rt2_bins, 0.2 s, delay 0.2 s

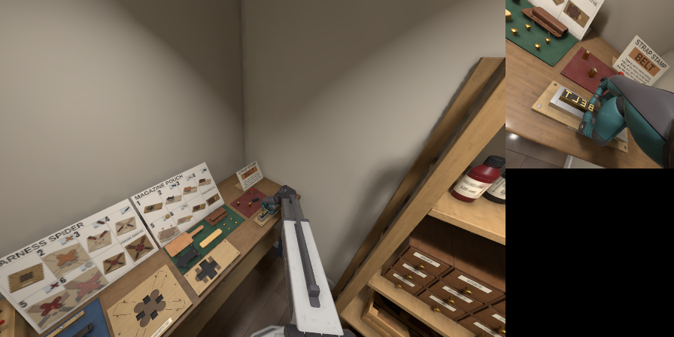R 675 -151 834, -7 4 -100, 90 42 -5, 0, tips 18 33 105, 20 62 105, 7 33 70, -9 28 65, -17 31 56. Base. Camera 38 144 1628, 79 -25 -56, -30 -95 0

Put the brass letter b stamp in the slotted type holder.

0 128 128 128 128 128 128 225 128 127 128 127 130 128 128 129 133 128 129 132 128 127 132 128 128 128
